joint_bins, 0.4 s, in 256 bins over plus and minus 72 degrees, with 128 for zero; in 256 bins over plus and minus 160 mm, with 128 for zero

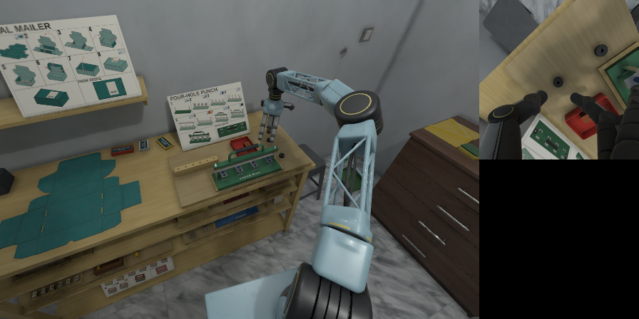R joints 42 70 63 62 -59 78 -135, 894 -224 921, 0 1 -100, -84 54 1, 42, tips 0 -34 176, 30 125 157, 0 32 178, -30 123 159. Torso joints 482. Camera 19 182 1635, 68 -18 -71, -25 -97 0

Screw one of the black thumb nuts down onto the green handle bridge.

128 134 127 128 124 124 112 71 128 128 128 128 128 128 128 128 128 128 128 128 127
